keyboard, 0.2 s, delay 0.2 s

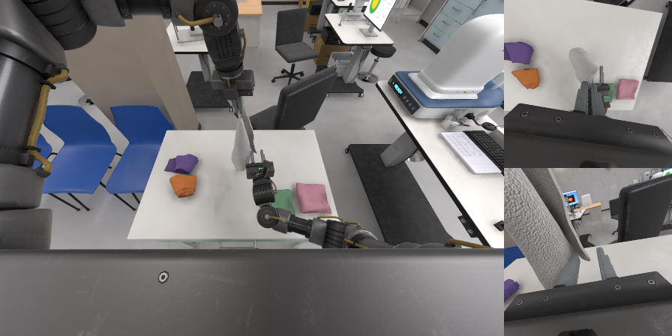R 22 594 452, -11 10 99, 99 0 11, 32. L -41 361 456, 10 99 12, 99 -8 -14, 3. Base. Camera 1542, 0 85 53, 100 0 0

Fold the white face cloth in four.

R> d3 r1 w1 q4 L> x2
